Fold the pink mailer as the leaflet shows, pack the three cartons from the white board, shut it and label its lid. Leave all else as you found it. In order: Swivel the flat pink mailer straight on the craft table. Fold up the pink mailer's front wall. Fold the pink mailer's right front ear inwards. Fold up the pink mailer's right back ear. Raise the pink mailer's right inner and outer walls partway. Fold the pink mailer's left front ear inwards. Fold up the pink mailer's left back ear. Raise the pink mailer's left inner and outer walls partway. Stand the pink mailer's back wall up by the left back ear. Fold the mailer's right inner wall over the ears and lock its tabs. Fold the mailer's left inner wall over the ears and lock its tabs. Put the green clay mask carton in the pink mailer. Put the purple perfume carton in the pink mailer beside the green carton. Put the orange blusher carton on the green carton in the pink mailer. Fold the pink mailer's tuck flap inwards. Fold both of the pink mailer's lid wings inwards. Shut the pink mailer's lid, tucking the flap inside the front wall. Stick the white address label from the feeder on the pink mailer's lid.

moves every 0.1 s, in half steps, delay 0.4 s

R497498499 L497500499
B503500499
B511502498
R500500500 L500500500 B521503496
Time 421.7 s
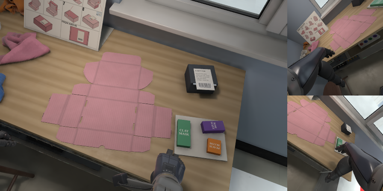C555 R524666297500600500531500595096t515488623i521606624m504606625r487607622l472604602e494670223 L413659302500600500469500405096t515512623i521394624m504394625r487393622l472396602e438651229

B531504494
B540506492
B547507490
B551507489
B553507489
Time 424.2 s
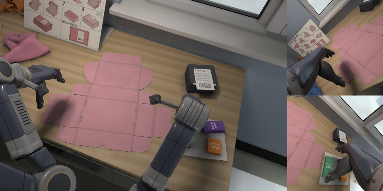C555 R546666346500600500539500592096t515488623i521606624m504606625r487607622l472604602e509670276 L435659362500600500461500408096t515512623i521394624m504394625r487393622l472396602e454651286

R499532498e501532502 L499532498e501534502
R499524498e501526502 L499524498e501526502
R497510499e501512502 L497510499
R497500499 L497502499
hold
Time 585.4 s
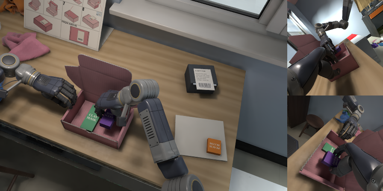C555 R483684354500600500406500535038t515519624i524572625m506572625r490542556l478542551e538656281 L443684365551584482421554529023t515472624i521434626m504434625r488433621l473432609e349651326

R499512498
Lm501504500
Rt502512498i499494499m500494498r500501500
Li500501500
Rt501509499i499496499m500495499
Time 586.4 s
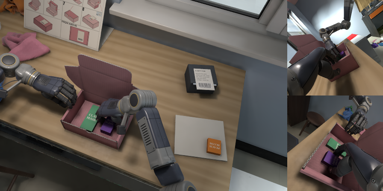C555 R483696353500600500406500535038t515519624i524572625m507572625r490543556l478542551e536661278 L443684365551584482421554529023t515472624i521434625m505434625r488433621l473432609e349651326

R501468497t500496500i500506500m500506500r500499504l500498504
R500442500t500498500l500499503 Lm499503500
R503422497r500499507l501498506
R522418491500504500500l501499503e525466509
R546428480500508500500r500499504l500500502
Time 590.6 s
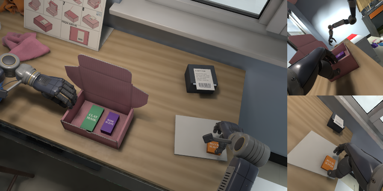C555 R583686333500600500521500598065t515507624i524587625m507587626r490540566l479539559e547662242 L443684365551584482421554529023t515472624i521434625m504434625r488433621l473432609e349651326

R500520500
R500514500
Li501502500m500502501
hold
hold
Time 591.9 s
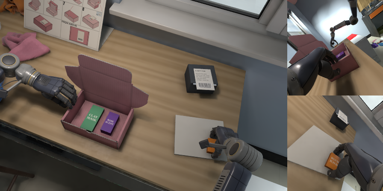C555 R583695333500600500521500598066t515506624i524587625m507587626r490540566l479539559e543665242 L443684365551584482421554529023t515472624i521434626m504434625r488433621l473432609e349651326

Rm500495500
Rt500504500i500495500m500495500 Li500502500
R498500501t500504500i500495500m500495500
Rt500499500i500495500m500498500
R497498499t500503500i500499500
R499496498t500508500i500498500m500498499r500500498l500501499
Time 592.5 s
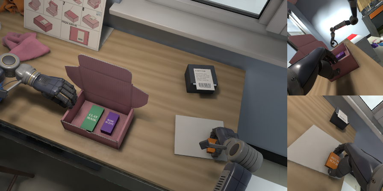C555 R583696332500600500521500598055t515512624i524582625m507581626r490540566l479539559e543665242 L443684365551584482421554529023t515472624i521434625m504434625r488433621l473432609e349651326

R499490498t501514499i499497500m500495499r500500497l500500497
R500476500l501500497 Li501502500
R498442501i499494499m500493498r500500497l501500497
R491414499500496500500t500512499i500492499r500500497l501501497e535466505
R464416496500474500500
R434438493499452498500i500494499m499493499r500500497l500500498
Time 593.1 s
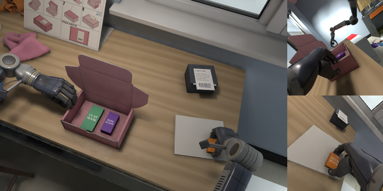C555 R583695333500600500521500598052t515513625i524580626m507580625r490540565l479539558e543665242 L443684365551584482421554529023t515472624i521434625m504434625r488433621l473432609e349651326

R414462493500438500500m499494499l500500498
R404478493498430501500r500501497l500500498 Li499502499
R400486495498428501500 Lm500503499
R396488496501428502500e506490519
R391490499501430502500t501513498r500501498l500501499e506490524
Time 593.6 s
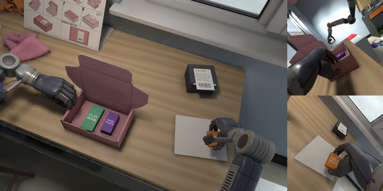C555 R575677332501600500502500600051t515513625i524579625m507579625r490540561l479540554e549659242 L443684365551584482421554529023t515472624i521434626m504434625r488433621l473432609e349651326

R389492506500436500500e504492535
R390496516500450500500e499498544 Li500502500
R394498526499466503500m500494499r499501499l500501499e494500548 Lm500503500
R399502532499478503500e491500550 L497508499
R402502535500484500500e488500549
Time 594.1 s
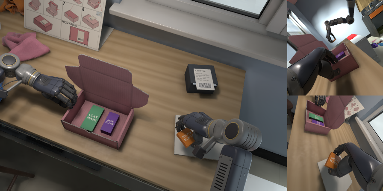C555 R548673331500600500440500580051t515513625i524579625m506579625r490541557l479540552e551657246 L443684365551584482421554529023t515472624i521434625m504434625r488433621l473432609e349651326

R405504536500488500500e487498551
R406504535501488502500e486496554
R407502537501488502500
R407502537502488499500 Lm501504500
R406502535502488499500
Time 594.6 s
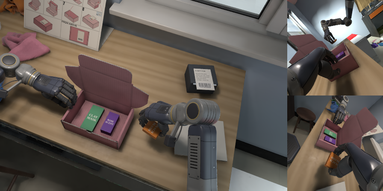C555 R519673338501600499418501557051t515513624i524579625m506579625r490542556l478542551e549656259 L443684365551584482421554529024t515472624i521434625m504433625r488433621l473432609e349651326

R408504535501488502500 Li501503500
R408504535501488502500e469482561
R406502535501486502500e466478562
R406502535502486499500e458480564 Li500503499m500504499
R414502532502488499500e457482557
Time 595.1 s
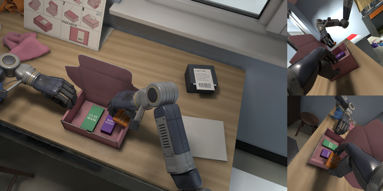C555 R493674349501600500412501547051t515513624i524579625m506579625r490542556l478542551e544655275 L443684365551584482421554529024t515472624i521434625m504433625r488433621l473432609e349651326

R448500520
Li499503499
R501498497501500502500
Lm499505499
R501504497
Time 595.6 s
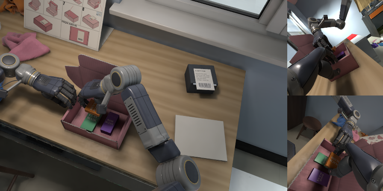C555 R468675359501600500407501536051t515513624i524579625m506579625r490542556l478542551e533649293 L443684365551584482421554529023t515472624i522434626m504433625r488433621l473432609e349651326

R502528499
R502554499
R501568497
R501568497
R501550497 Lm501504499
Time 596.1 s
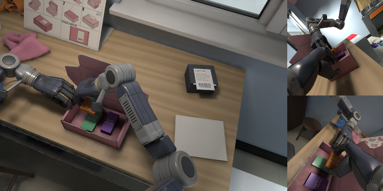C555 R466675360500600500406500535051t515513624i524579625m506579625r490542556l478542551e532649294 L443684365551584482421554529023t515472624i521434625m504434625r488433621l473432609e349651326

R502530499
R502512499
R499502498
hold
hold
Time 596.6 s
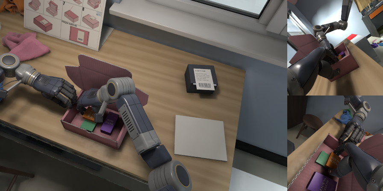C555 R466691360500600500406500535051t515513624i524579625m506579625r490542556l478542551e530656289 L443684365551584482421554529023t515472624i521434625m503434625r488433621l473432609e349651326

Rt501506500i499497500m500497500
R499496498t499500500i500499500m500499500
R500494500t500498500i500502500m500501500
R502490499t500498500i500503500m500503500
R501480497t500497500i500504500m500504500
R499468498t500496500i500505500m500505500r500499502l500499501e510484509 Li501502500
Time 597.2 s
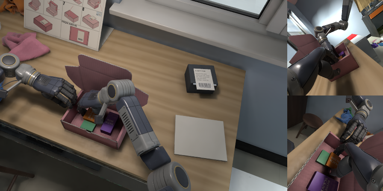C555 R466693360500600500406500535052t515513624i524580625m506580625r490542556l478542551e529657289 L443684365551584482421554529023t515472624i521434625m504434625r488433621l473432609e349651326

R499446498m500504500r501497503l501498505e512474517
R502426499500504500500r500499506l500499504e512468519
R509414496501514502500m500503500r500499504l501498504
R519414494501528502500m500501500r500500503l500499504
R531420491503544501500r500500502l501499504
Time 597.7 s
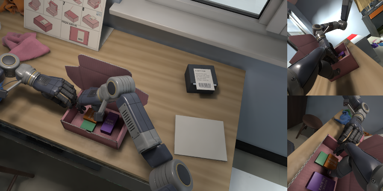C555 R466687360500600500406500535061t515508624i524585625m506583626r490541557l478541551e530655290 L443684365551584482421554529023t515472624i521434625m504434625r488433621l473432609e349651326

R539426490503558503500r500500502 Li499503499
R542430491502562506500r500500502
R538436493502558506500r500500502l500500501e524482490
R524460494502536504500r500500502 Lm500505500
R507486497500514500500 Li500502500
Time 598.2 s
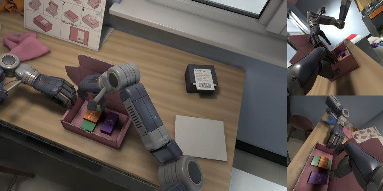C555 R471665359499600502419498559064t515507624i524586625m506587625r490540563l479539558e536649291 L443684365551584482421554529023t515472624i522434625m504434625r488433621l473432609e349651326

hold
Rr500500501
hold
hold
Lm500504499
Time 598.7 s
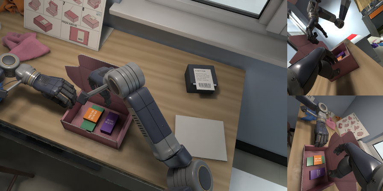C555 R478653358497600504444495583064t515507624i524586625m506587625r490540565l479539559e541646288 L443684365551584482421554529023t515472624i521434625m504434625r488433621l473432609e349651326

R499502498
hold
Lm500504499
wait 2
R508468499501514506500t500505500i500495500m500495500
R517438499502528510500
R520428500503532512500t500505500i500495500m500495500 Li500501499
R518430501501534513500t500504500i500495500m500495500 Lm501504499
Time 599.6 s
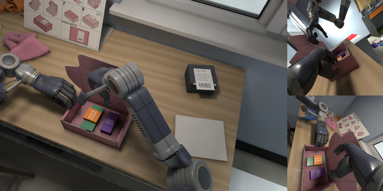C555 R478654358497600504444495583064t515507624i524586625m506587625r490540566l479539559e541646288 L443684365551584482421554529023t515472624i521434625m504434625r488433621l473432609e349651326

R519430503501534513500t500504500i500495500m500495500e509462516
R519430503503532512500t500504500i500495500m500495500
R521442508505532511500t500504500i500495500m500495500 Lm500504499
R521458519507532510500t500504500i500495500m500495500
R521474528509528507500t500504500i500495500m500495500 Li500502500
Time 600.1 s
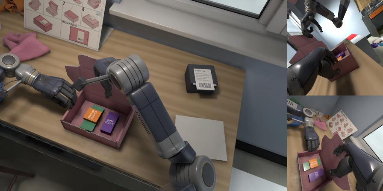C555 R481640358490599507466490593053t515512624i524580625m506581626r490540566l479539559e542641291 L443684365551584482421554529023t515472624i521434625m504434625r488433621l473432609e349651326

R520488533510524504500t500504500i500495500m500494500
R519504535512520502500t500504500i500495500m500494500
R516518537511516500500t500504500i500495500m500494500
R509528522508508499500t500504500i500495500m500494500 Li500502500m500504500
R502532506t500505500i500495500m500494500
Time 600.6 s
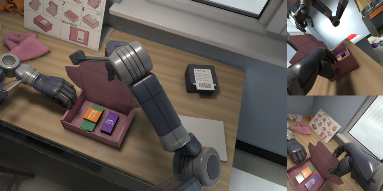C555 R487626363483597517496482598040t515518624i524572625m506573626r490540566l479539559e543634294 L443684365551584482421554529023t515472624i521434625m504434625r488433621l473432609e349651326

R499528498t500505500i500495500m500494500e503516488
R499524498t500505500i500495500m500494500
R502514499t500505500i500495500m500494500
R501508497t500505500i500495500m500494500
R499506498t500505500i500495500m500494500
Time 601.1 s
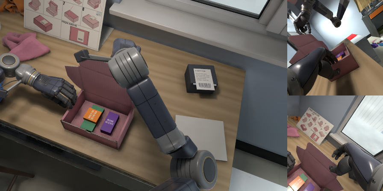C555 R490631371485595526507475597026t515524624i524565625m506564626r490540566l479539559e542639292 L443684365551584482421554529023t515472624i521434625m504434625r488433621l473432609e349651326

Rt500505500i500495500m500494500
Rt499505500i500495500
R499502494506500498500t499505500i500494500
R491508469533502486500t500506500i500497500
R481512445563502475500t500505498i499497498m500497498r500500499e508580416
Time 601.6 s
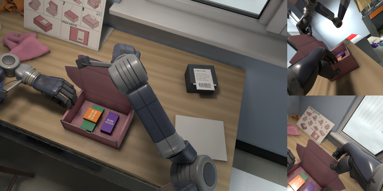C555 R490635371485595526507475597010t516531625i524557625m506555626r490540566l479539559e542641290 L443684365551584482421554529023t515472624i521434625m504434625r488433621l473432609e349651326

R479514441572500474500t501509496i498493496m500495497r500500497l500501498e499592396
R482520453564498477500t500513495i497490495m499493496l501500497e478600386
R487524469552498480500r500500497l501501497e460594386
R491528478540500483500t499511496r500500497l501501497e450578393
R492534486529500487500i498490497r500500497e449560406 Lm500504499
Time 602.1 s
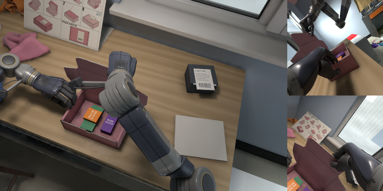C555 R489636366495587549505452587002t516536625i525555627m506550626r490540566l479539559e543650281 L443684365551584482421554529023t515472624i521434625m504434625r488433621l473432609e349651326

R495542493520500491500t499509497r500500497l500500498
R498548501517500493500r500500497l500500498
R500552504517500493500t499505499i497486495m500492496l500500498
R501554508512500493500
R503550512508500494500i497488495r500501498l500501498
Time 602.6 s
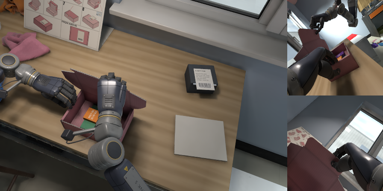C555 R486639358507556583493418556000t517540623i524556626m505550625r490540561l479540555e533672253 L443684365551584482421554529023t515472624i521434625m504434625r488433621l473432609e349651327

R501540513t498510496i497490496m500491496 Lm501503499
Rt500513495i497491496
R499526507494498501500r499501499l500501499
hold
R499522507 Lm500503500
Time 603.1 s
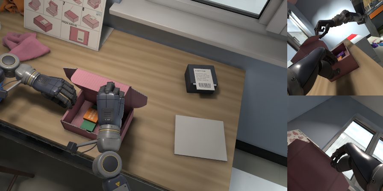C555 R486648358510541591488410542003t517537624i525555626m506554626r490540558l479540553e519680237 L443684364551584482421554529023t515472624i521434625m504434625r488433621l473432609e349651327

Rr500502499
Li500501500
R497522503491498499500t500506498i499494498m499492497r500501500
R494522501487496501500t500501500i500499500m500499500r500499500
R492524501486496504500t500499500i500501500m500501500 Lm500503500
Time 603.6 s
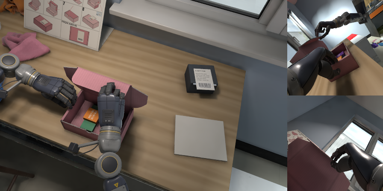C555 R486649358510540591488410541004t517538623i525557626m507557628r490541556l478542551e518680236 L443684365551584482421554529023t515472624i521434625m504434625r488433621l473432609e349651327

R492526501484498504500t500498500i499502500m500502500r500499500
R494526501486498502500t500497499i499502499m500501498
R496528502486498502500t500494499i499506498m500504497r500499502l500499501 Lm500502500
R500532504486498504500t499491500i499506498m500503496r500501504l500498504
R504534509484500504500t498490500i499505498m499499495r500499505l501497504
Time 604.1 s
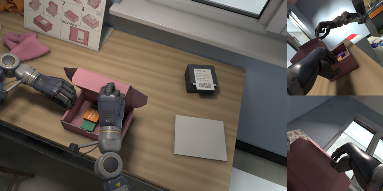C555 R486650358509543590488411544010t517536624i525560627m507561629r490542556l478542551e520679236 L443684365551584482421554529023t515472624i521434625m504434625r488433621l473432609e349651327

R505534513484500504500t499496501m499494496l501499505
R508536518486500504500t499502500i500499500m499490496r500497504
R507528512486500504500t500504501i500498501m500490498r500499503l500500503
R501514491486500504500m500491499l500499502 Li500501499
R491500469483502507500r500500502l500500502 L494496501499500503500
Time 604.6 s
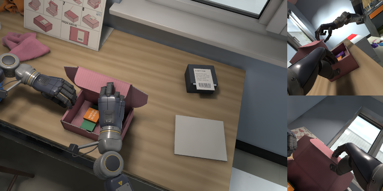C555 R485656358506552585490416553031t516526624i524568625m507576627r490541560l478540554e524678238 L443684365551584482421554529023t515472624i521434625m504434625r488433621l473432609e349651327

R483490449476502510500i500499500r500500502 L482472508497496503500
R494484444470500517500m500499501 L472454516486484504500
R523484451468500531500m500501502r500501501 L472454525467464503500i500499500m500499500e473482483
R552488465470500543500m500503502 L474462531453448502500i500499501m500498500e469486474
R575492477474502552500m500504501 L475468532449444502500e469490468
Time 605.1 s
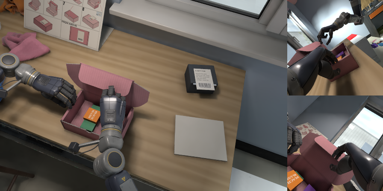C555 R485661357504563578494423563023t515528625i523567626m506563623r490539564l478539558e529676241 L442683365551584481421554529023t515472624i521434625m504434625r488433621l473432609e349651327

R585494486474504557500 L477468532447444503500e469486468
R586494487474504557500 L477468532447444503500m500499500e468476470
R583496491476504556500 L477468532449444502500e465466474
R581498496475504554500e546420461 L476470530451446503500e463458479
R573500508476502551500 L482472529453448502500e467442488
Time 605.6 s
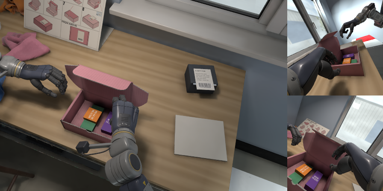C555 R493658346480579558516444581023t515528625i523566625m506565625r490540566l478540559e542666237 L435673372556578474417553482023t515472624i521434625m504434625r488433621l473432609e342647321

R561504535479502544500 L497474534453448502500e476426510
R547508558483502536500 L516476539455450502500e488410533
R537508567483500531500 L533480542460456502500e504392555
R529508557487500525500 L537484536466464501500e519396561
R515504531493500514500 L523490518482480499500
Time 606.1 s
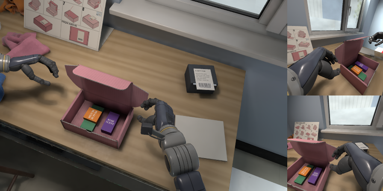C555 R514657344443571541540480590024t515528625i523566625m506567625r490540566l478540559e557644226 L429664381569566472442528423023t515472624i521434626m504434625r488433621l473432609e332636315

L505496502496492500500
L498498494500498500500
hold
hold
L500500500
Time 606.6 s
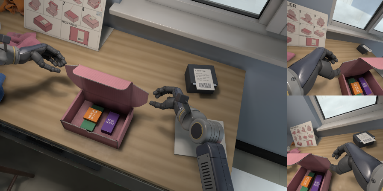C555 R524659359426559533542503591024t515528625i523566625m506567625r490540566l478540559e561641241 L437659391578559477473498404023t515472624i521434626m504434625r488433621l473432609e333613326

hold
R499500498
hold
hold
hold
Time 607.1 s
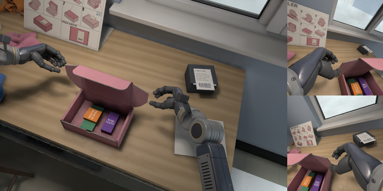C555 R523659358426559533542503591024t515528625i523566625m506567625r490540566l478540559e561641241 L436659391578559478474498403023t515472624i521434626m504434625r488433621l473432609e333612326

hold
Le498526494
Le498550490
L499498498e502560490
Le507564491
Le511568489
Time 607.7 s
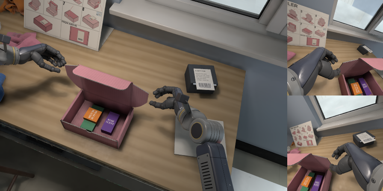C555 R523659359426559533542503591024t515528625i523566625m506567625r490540566l478540559e561641241 L436659391578559478474498404023t515472624i521434626m504434625r488433621l473432609e333612326

Le514570487
Le521574487
Le526572489
Le521552493
hold
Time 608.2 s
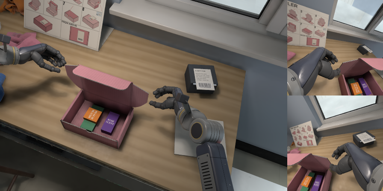C555 R523659359426559533542503591024t515528625i523566625m506567625r490540566l478540559e561641241 L436659391578559478474498404023t515472624i521434626m504434625r488433621l473432609e333628322

hold
hold
R483498507t500506500i500495500m500496500 L517498495498502501500t500496500i500506500m500504500r500504500l500504501
R468500516498498501500 L533498490498504501500
R465500515t500506500i500495500m500495500 L535498490t500496500i500506500m500504500r500504500l500504500
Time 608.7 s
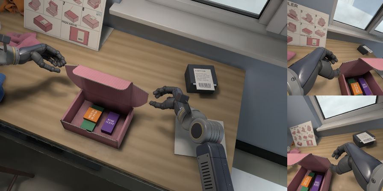C555 R523659359426559533542503591024t515528625i523566625m506567625r490540566l478540559e561641241 L436659391578559478474498403023t515472624i521434626m504434625r488433621l473432609e338643319

R470500511t500506500i500494500m500495500 L530498489t500497500i500506499m500505500r500504500l500505500
R478498505t499505500i500495500m500495500 L519498490500498500500t500497500i500506500r500504500l500506500
R487498501500502500500t499505500i500494500m500495500 L509498492t500497500i500505500m500505500r500504500
R495498498500506500500t500506500i500494500m500495500 L504498494500496500500t500496500i500505500m500505500r500504500l500506500
R496498495500508500500t500506500i500494500m500495500 L502500495500494500500i500505500m500505500r500504500l500506500
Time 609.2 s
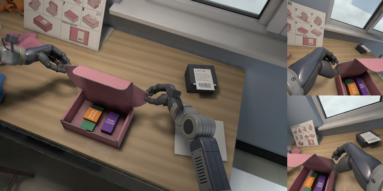C555 R517659362426559531541504591013t516534625i523561626m506562625r490540566l478540559e561640245 L443659389577559476472497404014t515468624i521440626m504438625r488437621l473436609e339642322

R496500491497522499500t500501499m500495500 L497500493499480503500t500496500i500504500m500505500r500504500l500506500
R491500489496536500500t501507498i499496499m500498499 L496500486495464504500t499496500m500505500r500505500
R488498488494544501500t502518493i498492496m499493496r500501498l501500498 L499498483495456504500t499500500m499500500r500506500l500503500
R487498490491548499500t504529487i497489494m499489493r500500497 L504496483495452504500t501490496i499507497m500502498r500503500l500504500
R486496493493550499500t505530486i497487494m499486492l501500497 L506496484493448505500t503479491i499512495m500505497r500504498
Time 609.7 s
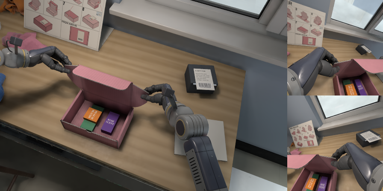C555 R515659362428559536547504588000t515539626i524554626m506556626r490540566l478540559e561640246 L445659388578559479477496403002t516464624i521447626m504445625r488444621l472445610e339641323

R483496492493552499500m499485491r500500497e469540559 L510496483496446506500t504472487i499515493m501507496r501506497
R478494490495552498500t506527487m498484491r500500497l500500498e470526573 L512494477498448505500t505473488i499514494
R472494490496548495500t505526488m496483491r500500497l500500498e469516585 L513492475498450505500m501508496
R467496490497536497500i495486494r500500497l500500498e470510578 L515494474499462503500i502516493
R467496490497522499500e475504558 L519498472499476503500
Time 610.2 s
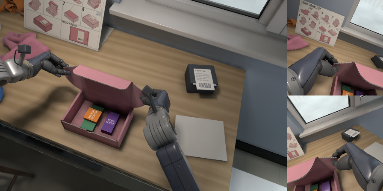C555 R513659360450563559580508560000t514543624i524553625m508557626r490540563l479540557e557649249 L445658386577563512521492403000t514462624i521451625m504446625r487444623l472450610e341646322

R467498490499512498500t509526488r500501497l500501498e482504540 L518498471500488500500i502517492m500506497
R467498490502504499500e486504528 L520498470
R475500493i497484492m504486492l500501498 L517500478i499519491r500501500
R486500497 L512500486m500503499
Ri497481492m504490495r499501499l500501499 L506502493
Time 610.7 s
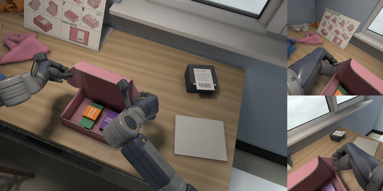C555 R508657358474566571595507529000t511543624i523553626m501556625r491540559l479540554e550653266 L447657381566566537554494416000t515461624i520449626m504448624r488449621l472451610e357654331

Li497519492r500501500
hold
Rt503528487r500502499l500500499
hold
R490502496500496500500t501516494i503488495m499494497r500501500 L507504491500504500500t500486494i498510496m500502499
